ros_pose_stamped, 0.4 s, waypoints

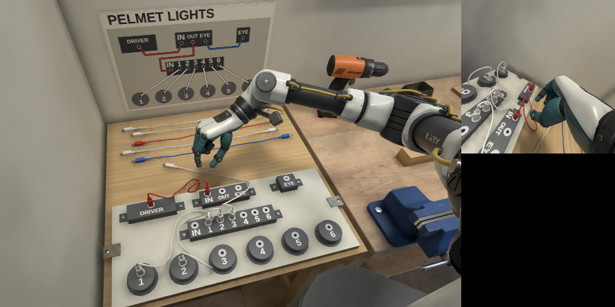R 422 -329 130, 8 43 -90, 70 62 36, 10, tips 15 29 124, 15 65 125, 6 43 74, -10 40 66, -21 39 59. Base. Camera 207 76 677, 24 -62 -74, -92 -40 4
pose: {position: {x: 0.4219, y: -0.3289, z: 0.1297}, orientation: {x: -0.377, y: -0.899, z: -0.218, w: 0.045}}
gripper: {position: 0.0102}
thumb: {thumb_x: 0.0149, thumb_y: 0.0289, thumb_z: 0.1241}
index: {index_x: 0.0153, index_y: 0.0648, index_z: 0.1252}
middle: {middle_x: 0.0058, middle_y: 0.0433, middle_z: 0.0743}
ring: {ring_x: -0.0098, ring_y: 0.0400, ring_z: 0.0659}
little: {little_x: -0.0213, little_y: 0.0393, little_z: 0.0593}
base: {forward: 0.0000, left: 0.0000, turn_left: 0.000}

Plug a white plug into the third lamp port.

pose: {position: {x: 0.4272, y: -0.3310, z: 0.1277}, orientation: {x: -0.378, y: -0.898, z: -0.219, w: 0.047}}
gripper: {position: 0.0100}
thumb: {thumb_x: 0.0149, thumb_y: 0.0290, thumb_z: 0.1241}
index: {index_x: 0.0152, index_y: 0.0645, index_z: 0.1251}
middle: {middle_x: 0.0057, middle_y: 0.0434, middle_z: 0.0745}
ring: {ring_x: -0.0098, ring_y: 0.0400, ring_z: 0.0662}
little: {little_x: -0.0211, little_y: 0.0393, little_z: 0.0593}
